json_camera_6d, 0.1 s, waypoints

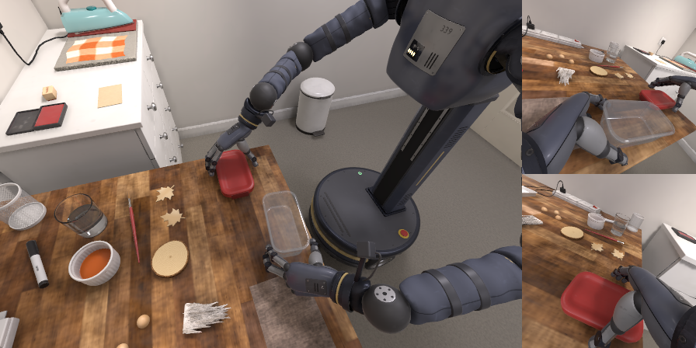R -81 -16 730, 4 83 55, -96 19 -22, 96, tips 15 -20 119, 21 113 120, 4 114 121, -13 114 117, -28 111 98. L 70 173 576, -18 -27 95, 98 -17 13, 93, tips 15 8 124, 24 -98 125, 6 -102 125, -10 -40 66, -22 -39 60. Camera 587, 0 -63 -77
{"right": {"position": [-0.081, -0.016, 0.730], "rotation": [0.288, 0.517, -0.806, -0.957, 0.192, -0.219], "gripper": 0.096, "thumb": [0.015, -0.020, 0.119], "index": [0.021, 0.113, 0.120], "middle": [0.004, 0.114, 0.121], "ring": [-0.013, 0.114, 0.117], "little": [-0.028, 0.111, 0.098]}, "left": {"position": [0.070, 0.173, 0.576], "rotation": [-0.120, -0.948, -0.296, 0.977, -0.165, 0.134], "gripper": 0.093, "thumb": [0.015, 0.008, 0.124], "index": [0.024, -0.098, 0.125], "middle": [0.006, -0.102, 0.125], "ring": [-0.010, -0.040, 0.066], "little": [-0.022, -0.039, 0.060]}}

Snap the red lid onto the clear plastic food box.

{"right": {"position": [-0.082, -0.011, 0.736], "rotation": [0.288, 0.527, -0.800, -0.957, 0.193, -0.217], "gripper": 0.096, "thumb": [0.015, -0.018, 0.120], "index": [0.021, 0.108, 0.124], "middle": [0.004, 0.108, 0.125], "ring": [-0.013, 0.108, 0.121], "little": [-0.028, 0.103, 0.103]}, "left": {"position": [0.068, 0.170, 0.587], "rotation": [-0.116, -0.950, -0.291, 0.978, -0.160, 0.133], "gripper": 0.081, "thumb": [0.015, 0.002, 0.125], "index": [0.024, -0.093, 0.125], "middle": [0.006, -0.095, 0.125], "ring": [-0.010, -0.040, 0.067], "little": [-0.021, -0.039, 0.060]}}
